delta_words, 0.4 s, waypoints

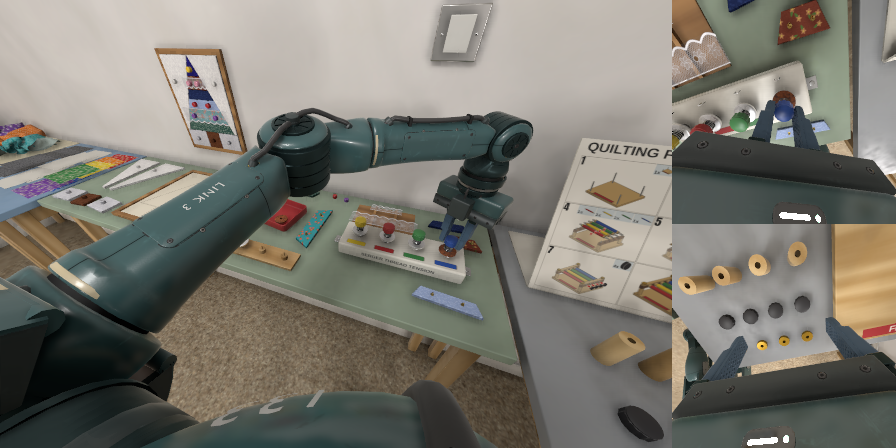R 545 264 14, 0 100 0, 94 0 -35, 110. L 244 322 341, 0 100 0, 63 0 -78, 25. Base. Head 21 40. Camera 406, 0 64 77, 100 0 0

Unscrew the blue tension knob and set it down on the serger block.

R right 0 L away 1 ccw 53 close 10 B500500500
